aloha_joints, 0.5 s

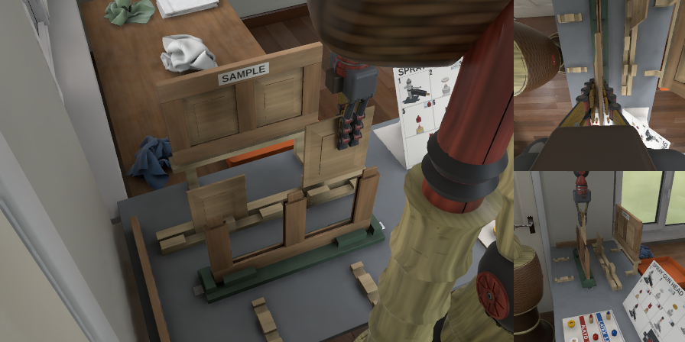R joints 3 -8 22 102 0 65 -97, 484 -22 1180, -2 0 -100, 100 6 -2, 12. Torso joints 243. Camera -162 338 1841, 67 -18 -72, -29 -95 -4
[0.051, -0.139, 0.389, 1.773, -0.001, 1.131, -1.685, 0.09, 0.243]

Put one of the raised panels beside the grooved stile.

[0.052, -0.137, 0.402, 1.784, -0.001, 1.103, -1.687, 0.01, 0.243]
